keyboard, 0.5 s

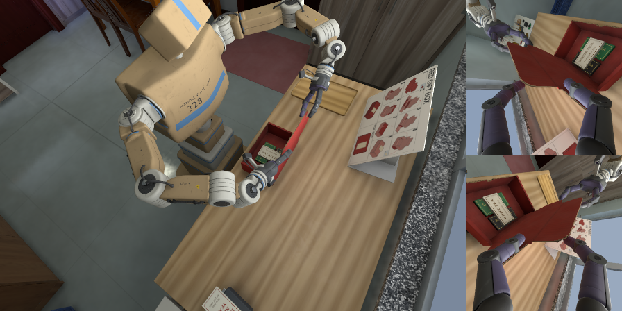R 93 705 343, 52 51 69, 61 -78 12, 66, tips 0 -41 146, 0 41 147. L 209 702 523, -41 51 -76, -15 78 60, 66, tips 0 42 146, 0 -41 147. Base. Camera 962, -9 89 45, 100 10 0

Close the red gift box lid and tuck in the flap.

R> a5 f7 w14 k17 q16 l14 L> a14 f7 s3 k6 e16 l21 x1
